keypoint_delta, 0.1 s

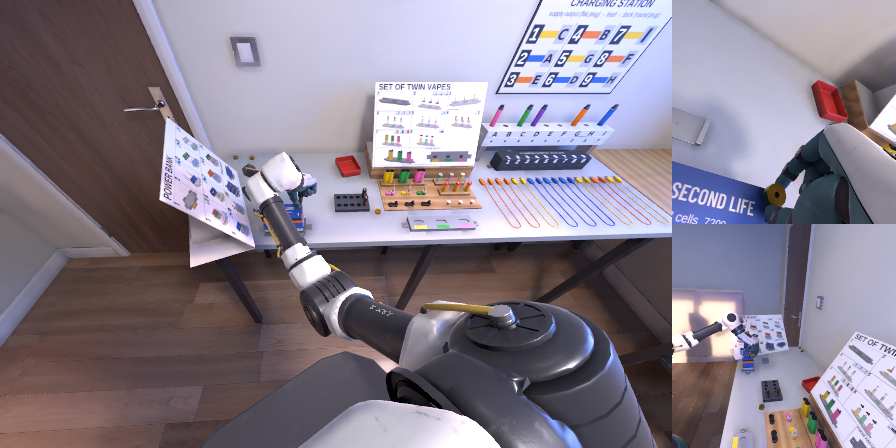R -107 544 567, 1 100 0, 22 0 98, 7, tips 14 31 125, 16 61 125, 7 45 69, -10 41 62, -21 40 57. Base. Head -32 47. Camera 646, 1 75 66, 100 -2 0

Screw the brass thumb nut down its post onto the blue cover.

R499500500499500497501500505t502496499i499505500m500500499r500500500l500500500 B500500500 E500500
